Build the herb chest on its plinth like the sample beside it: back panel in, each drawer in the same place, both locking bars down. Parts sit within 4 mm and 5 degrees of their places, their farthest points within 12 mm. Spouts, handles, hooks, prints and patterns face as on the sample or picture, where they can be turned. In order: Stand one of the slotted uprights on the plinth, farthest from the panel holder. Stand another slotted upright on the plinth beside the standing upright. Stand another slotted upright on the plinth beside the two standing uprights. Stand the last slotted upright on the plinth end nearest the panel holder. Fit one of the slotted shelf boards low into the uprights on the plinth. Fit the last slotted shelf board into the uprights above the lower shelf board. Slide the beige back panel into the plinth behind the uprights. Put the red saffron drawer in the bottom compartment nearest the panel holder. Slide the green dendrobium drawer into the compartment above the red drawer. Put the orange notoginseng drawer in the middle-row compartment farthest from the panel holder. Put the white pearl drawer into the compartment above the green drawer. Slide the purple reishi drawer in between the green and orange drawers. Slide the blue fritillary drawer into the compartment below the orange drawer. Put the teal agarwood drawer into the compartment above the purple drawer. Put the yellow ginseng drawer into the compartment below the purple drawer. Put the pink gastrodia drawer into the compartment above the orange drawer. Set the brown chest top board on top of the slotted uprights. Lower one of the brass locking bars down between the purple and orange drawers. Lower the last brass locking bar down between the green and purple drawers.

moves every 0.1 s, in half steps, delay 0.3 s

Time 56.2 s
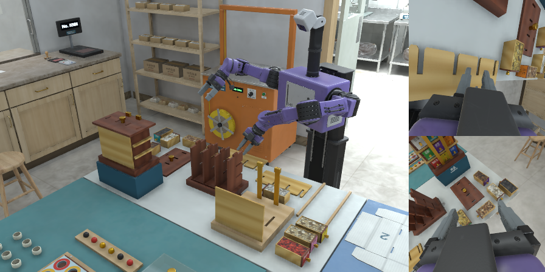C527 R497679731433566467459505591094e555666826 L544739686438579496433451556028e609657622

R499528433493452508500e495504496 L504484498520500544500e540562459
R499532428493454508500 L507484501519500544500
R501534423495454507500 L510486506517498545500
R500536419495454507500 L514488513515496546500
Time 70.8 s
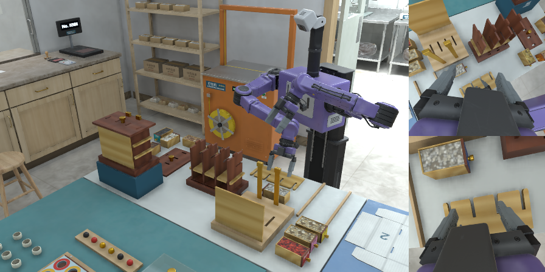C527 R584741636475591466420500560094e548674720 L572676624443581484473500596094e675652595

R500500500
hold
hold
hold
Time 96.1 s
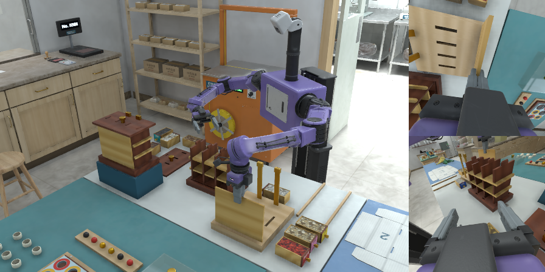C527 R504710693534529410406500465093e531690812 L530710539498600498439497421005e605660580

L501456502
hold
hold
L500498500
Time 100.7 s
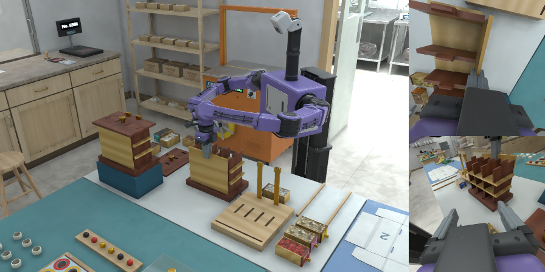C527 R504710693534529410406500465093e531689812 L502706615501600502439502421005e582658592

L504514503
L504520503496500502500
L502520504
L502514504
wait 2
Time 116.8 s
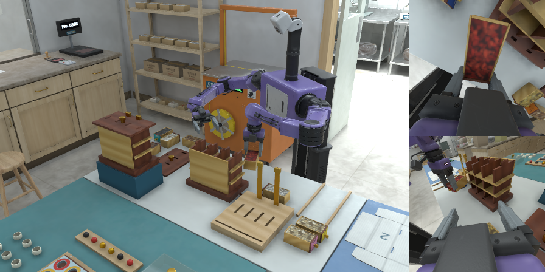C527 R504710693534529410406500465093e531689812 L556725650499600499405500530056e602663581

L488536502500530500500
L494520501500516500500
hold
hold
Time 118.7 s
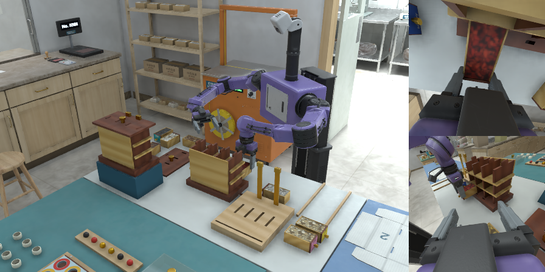C527 R504710693534529410406500465093e531689812 L548738647501600498421501561056e597665582

L486500482
L475500470
L471498461
L471500461e511502494
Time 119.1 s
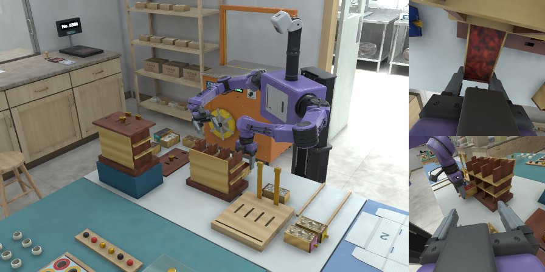C527 R504710693534529410406500465093e531689812 L547738646501600498421501561056e598665582

L477500469e509506495
L486502482
L494500492500500500510
hold
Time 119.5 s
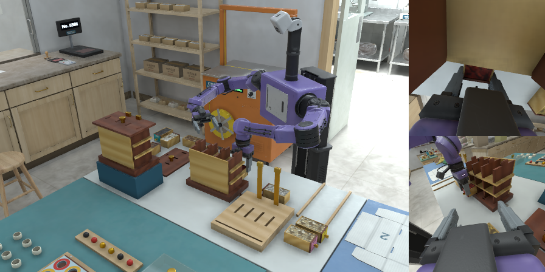C527 R504710693534529410406500465093e531689812 L543738640501600499420501561056e599665582

hold
hold
L503500501
L511500512
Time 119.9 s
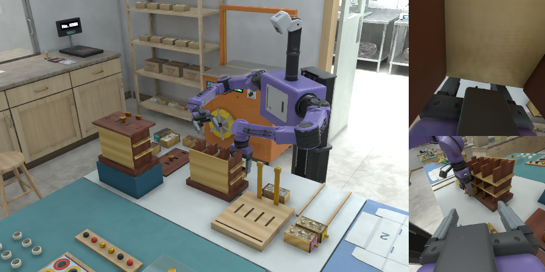C527 R504710693534529410406500465093e531689812 L541738638501600499421501561066e600666581

L521500527
L528500537
L530500541
L522500529
hold
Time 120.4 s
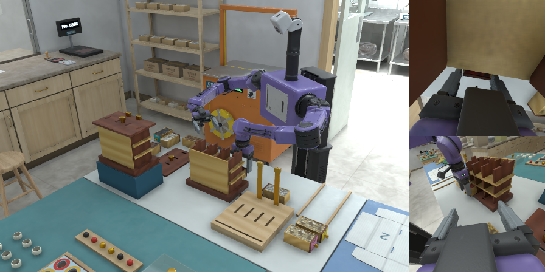C527 R504710693534529410406500465093e531689812 L543738641501600499420501561066e599666581

hold
hold
L500500500500500500462
hold
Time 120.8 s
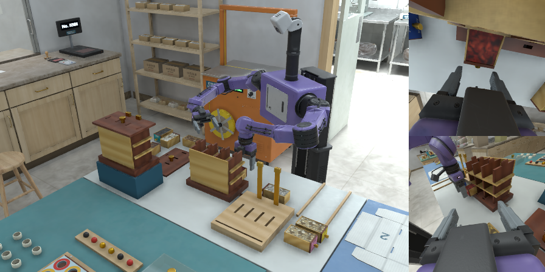C527 R504710693534529410406500465093e531689812 L547738645501600498421501561066e598666582

hold
hold
hold
L499500498496500505500
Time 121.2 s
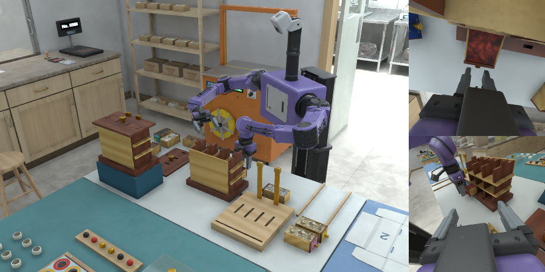C527 R504710693534529410406500465093e531689812 L547738645501600498421501561028e598666582

L498500496488500511500
L497500495478502518500
L495498494470502525500
L494496492463502528500
L490496489462500531500
L484496479468500526500
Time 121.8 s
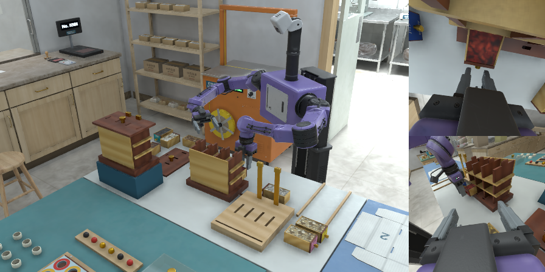C527 R504710693534529410406500465093e531689812 L546738645496600493420501561028e597665583

L474496468478500518500
L463498450
L454500438494500505500e527502483
L455500440
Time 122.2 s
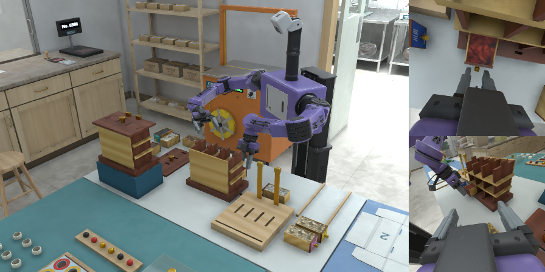C527 R504710693534529410406500465093e531689812 L545738643479594473421500561028e591660586

L464500453
L479498473
hold
hold
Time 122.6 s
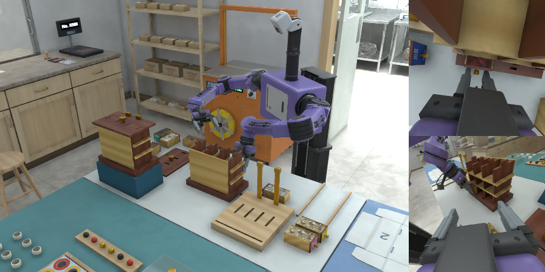C527 R504710693534529410406500465093e531689812 L538738634475591468421500561028e594660585

hold
R486494498503502501500 L511496512
R469486496504504503500 L521490532
R438474494508506503500 L530482559502500499500
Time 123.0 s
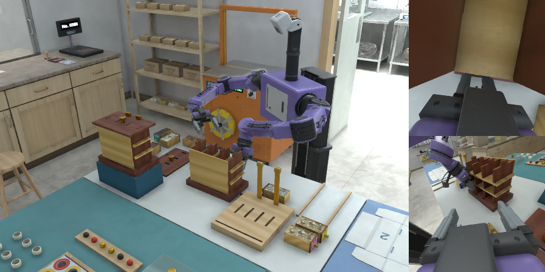C527 R504710693534529410406500465093e531689812 L535737630475591468421500561028e596660584

R415466492511508503500 L526480581503500496538
R395458489516510505500 L504484604506500495500
R388456488519514506500e455486449 L477492616508500494500e405508565
R388456488519514506500 L455496622508500494500e400514577
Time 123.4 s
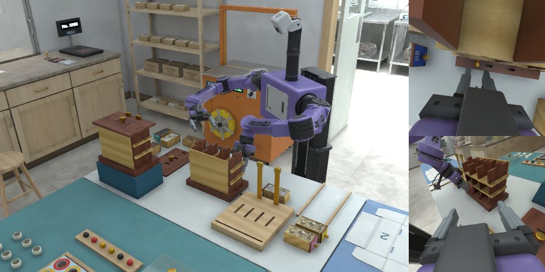C527 R498707692532532411406500467093e529689811 L539735636475591468421500561028e594659585

R392458488519514506500 L446498625508500494500e403522587
R411466490514512506500 L444498626508500494500
R435474493512510505500 L444500626511502494500
R464486496508506503500 L446500625511502494500
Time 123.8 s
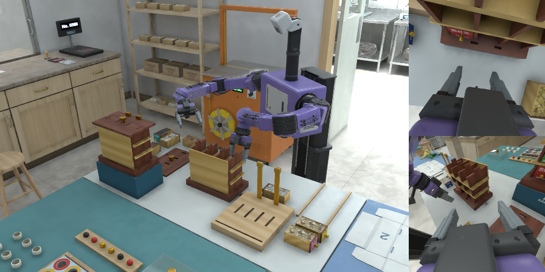C527 R479700690525542413404501473093e522687802 L535734655478593471421501561066e580659595

L444500626511502494500
L446500625509500495500
L446502625509500495500
L446502623509500495500e462530612
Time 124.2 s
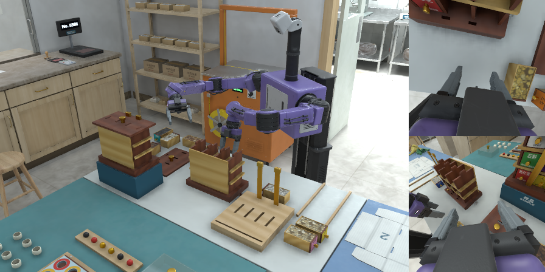C527 R469696689520548415403500478093e517683795 L526734676482595476421501561066e565662611

L449502619509500495500e471530610
L457500599509500495500e481524593
L466500574
L478500541
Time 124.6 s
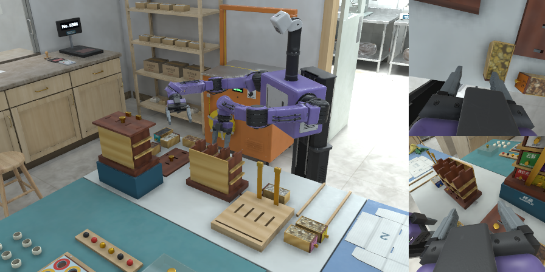C527 R468696689519549415402500478093e516683795 L517734698486597480421501561066e557665630

L489500517
hold
hold
hold
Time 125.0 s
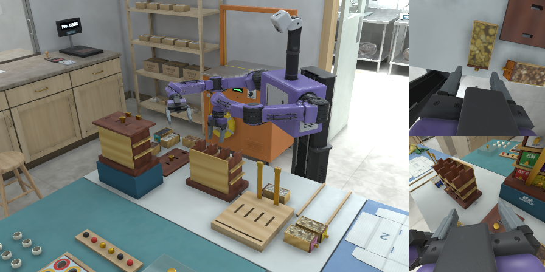C527 R468696689519549415402500478093e516682795 L512734710488598483421501561066e554668643

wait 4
L501500497
hold
hold
hold
L498512496
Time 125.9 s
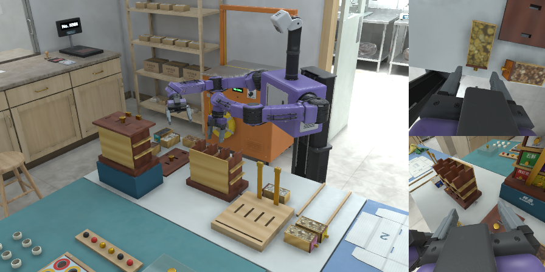C527 R469696689519549415402500478093e516682795 L512734710487598483421500561066e554668644

L497526495
L494546489
L494556488
L492554489502500499500
L494542492
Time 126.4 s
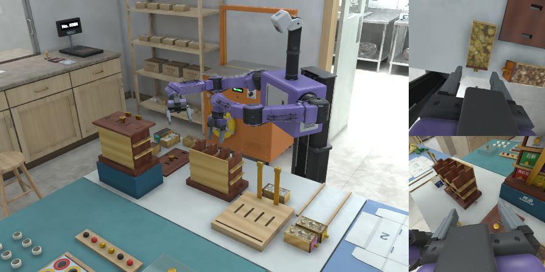C527 R469696689519549415402500478093e516682795 L511736709487598483421500561066e554669644

L497524495
hold
hold
L500500500500500500460
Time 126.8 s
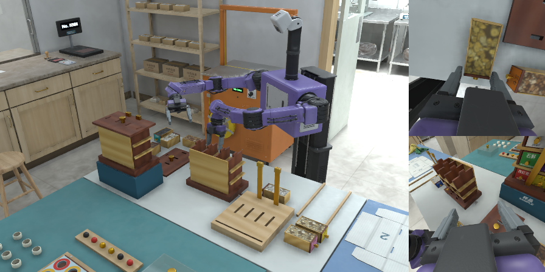C527 R469696689519549415402500478093e516682795 L510744707488598484421500561066e555674643

L500500500500500500460
L500500500500500500460
L500500500500500500490
L500496500500500500490
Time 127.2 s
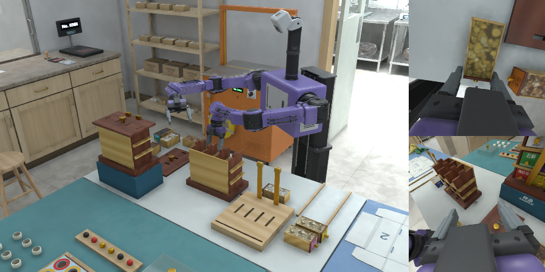C527 R469696689519549415402500478093e516682795 L510746707488598484421500561056e555674643

L500482500500500500490
L500466500
L500452500
L500450500
L500464500
L500480500
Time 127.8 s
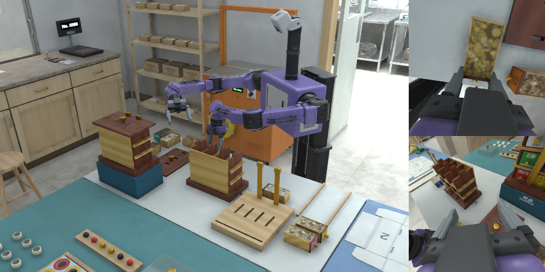C527 R468696689519549415402500478093e516682795 L510743707488598484421500561056e555673643

hold
hold
hold
L512492485
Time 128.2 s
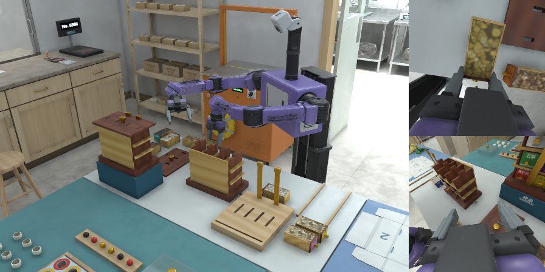C527 R469696689519549415402500478093e516682795 L510737707488598484421500561056e554669642

L527482466
L548474437
L567472413e525480392
L581472395e537480380
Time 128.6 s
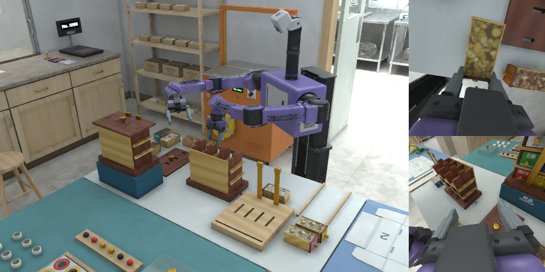C527 R468696689519549415402500478093e516682795 L511736706488598484421500561056e555669642

L588474387e545482379
L589476386497498499500e558480377
L588476387
L589478386
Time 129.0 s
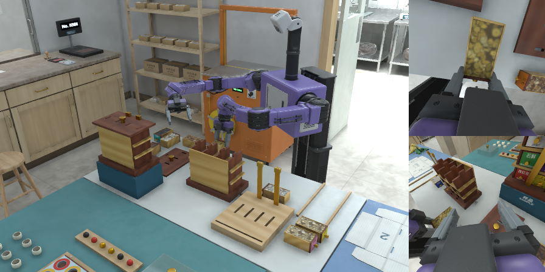C527 R469696689519549415402500478093e516683795 L522732692487598485421499561056e558666626

L587476385
L585474386
L582474390
L569476408e603490421
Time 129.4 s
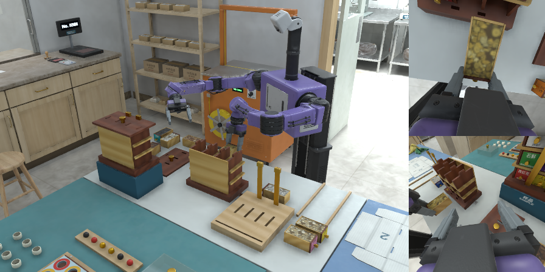C527 R468696689519549415402500478093e516682795 L536728673487598484421499561056e569663605

L552480430499498498500
L531488459
hold
hold
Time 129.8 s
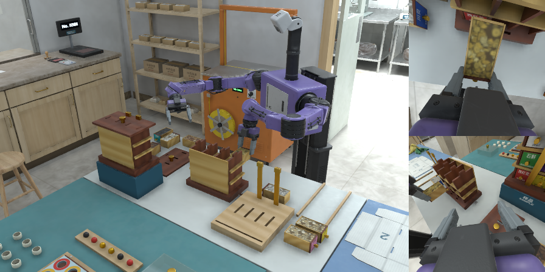C527 R469696689519549415402500478093e516682795 L549724655487598484421499561056e587659589

hold
hold
hold
hold
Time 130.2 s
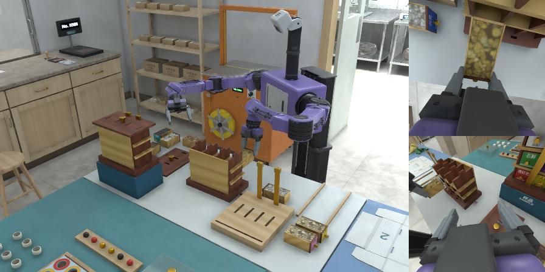C527 R468696689519549415402500478093e516682795 L552723652488598484420500560056e593659585

L494500492
L489500483
L484500477
L483500475
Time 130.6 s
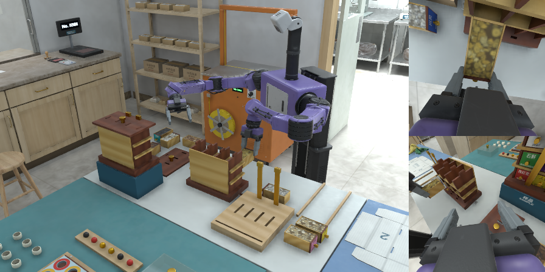C527 R469696689519549415402500478093e516682795 L552723652488598484420500560056e593659585

L484500477
L485500481
hold
hold
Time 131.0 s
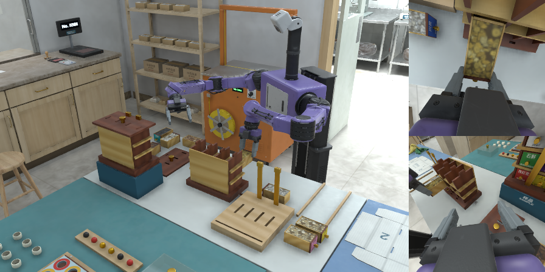C527 R469696689519549415402500478093e516682795 L549723648488598484420500560056e595659584

hold
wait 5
L491500487
L477500469
L457498443
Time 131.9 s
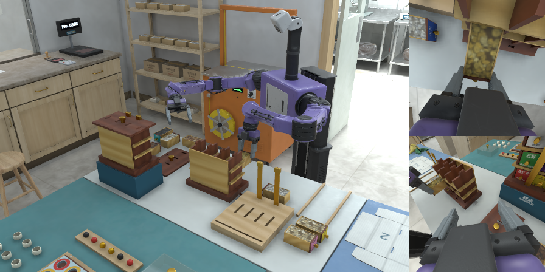C527 R469696689519549415402500478093e516682795 L548723646488598484420500560056e596659583

L445498429
L448500430
L458500445
L476500467
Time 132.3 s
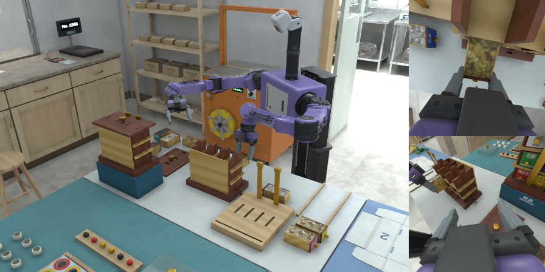C527 R469696689519549415402500478093e516682795 L543723641488598484420500560056e598659582

L488500486498502501510
L498500496
hold
hold
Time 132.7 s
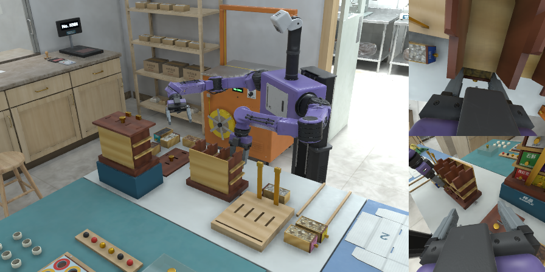C527 R468696689519549415402500478093e516682795 L536723632488598484420500560056e601659581

L502500504
L509500513
L517500525
L526500532
L526498534
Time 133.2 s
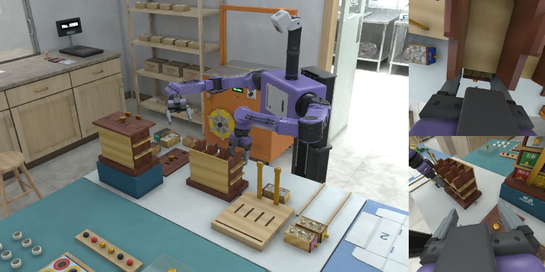C527 R469696689519549415402500478093e516682795 L536723632488598483421500561066e601659581

L519498524
hold
hold
hold
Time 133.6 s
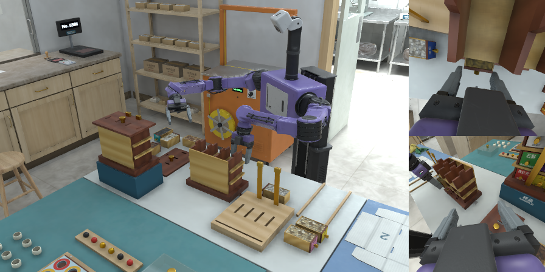C527 R469696689519549415402500478093e516682795 L540723636488598483421500561066e600658582

L500500500500500500462
hold
hold
hold
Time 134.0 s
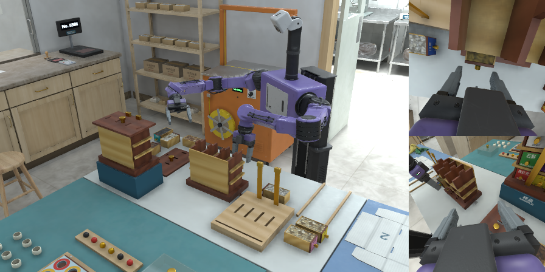C527 R469696689519549415402500478093e516682795 L541723638488598483421500561066e600658582

L494500492498500501500e503510496
L483500475494500505500e505506497
L472500463492500506500
L470500459492500506500
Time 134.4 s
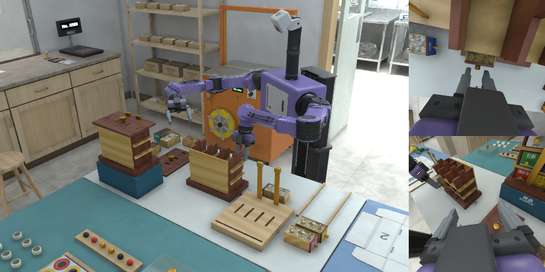C527 R469696689519549415402500478093e516682795 L541723638488598483421500561028e600658582

L476498467494500505500
L485498481
hold
hold
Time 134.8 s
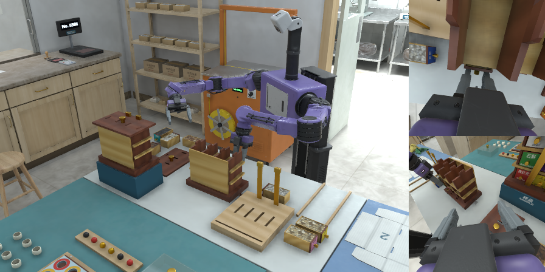C527 R469696689519549415402500478093e516682795 L537723632485597480421500561028e601659582

hold
R489500508 L513494516
R475500517 L526488532500502500500
R457498534 L535484550500508500500
R444498545 L530482559499516503538
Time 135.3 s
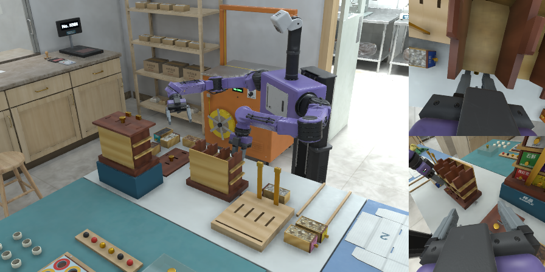C527 R469696689519549415402500478093e516682795 L535723631483596478421500561028e601659581

R444498545 L513488561499528503500
R455500535 L492496558500540504500
R472502519 L471506558500546504500
L462510561500548504500e455508521
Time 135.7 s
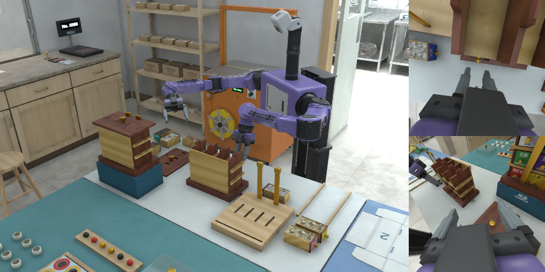C527 R463696693519549415402500478093e516682794 L540721637482596479423500564046e600657582

L455512566500548504500
L453512570498550505500
L451512575499550507500
L448512577499550507500
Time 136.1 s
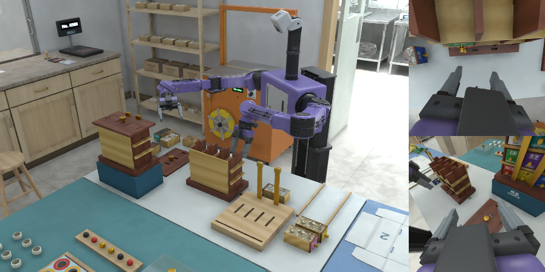C527 R457696698519549415402500478093e515681792 L537721647475595483441498580066e594656585

L446512582501548506500
L445512585501548506500e445516542
L443514590501548506500e443518550
L443514595501550506500e445520551
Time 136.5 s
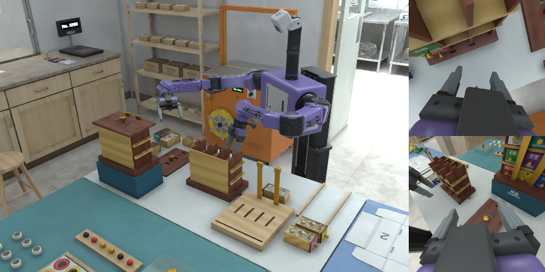C527 R457696698519549415402500478093e515681792 L529723659469595491466498594066e584657591

L443516598501550506500e445520558
L440516601501550506500e446522562
L439520604499548507500e445524572
L438522607499548507500
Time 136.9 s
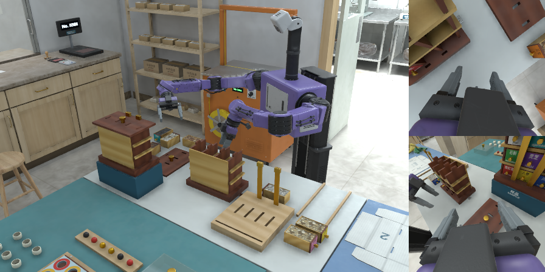C527 R457696698519549415402500478093e515681792 L520725674465594500494497600066e574660599

L438522611499550507500
L436522612501550506500
L436520615501550506500
L436516612501546506500e465534597
